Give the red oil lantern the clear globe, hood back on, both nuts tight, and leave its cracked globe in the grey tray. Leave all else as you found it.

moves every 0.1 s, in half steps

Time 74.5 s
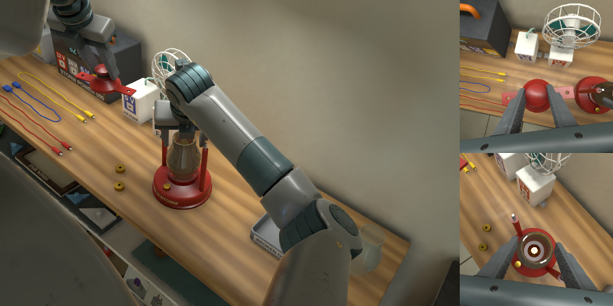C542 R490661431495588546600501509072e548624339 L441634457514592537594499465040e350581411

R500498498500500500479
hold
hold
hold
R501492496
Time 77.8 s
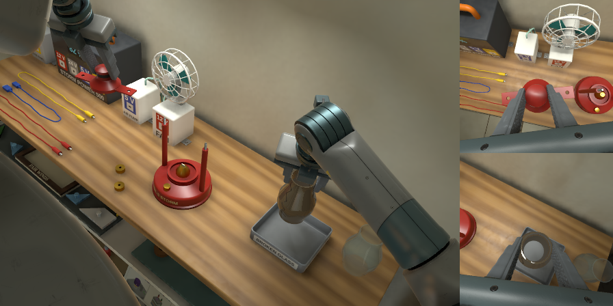C542 R557656399515589544595500468055e593620303 L442634457514592537594499465040e350581411

R525534483500508500500
R514520489
hold
R503500495
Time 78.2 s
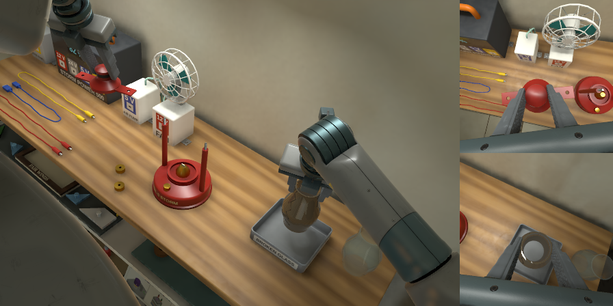C542 R560660397516589543594500466055e594622299 L442634457514592537594499466040e350581411

hold
hold
R500496498502500500500
hold
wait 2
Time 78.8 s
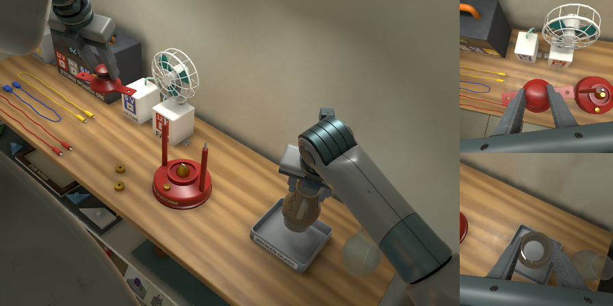C542 R560660397516589544594500466055e594623299 L442634457514592537594499465040e350581411

R499504496 Le505510503
R499514496
R499528494
R499536494
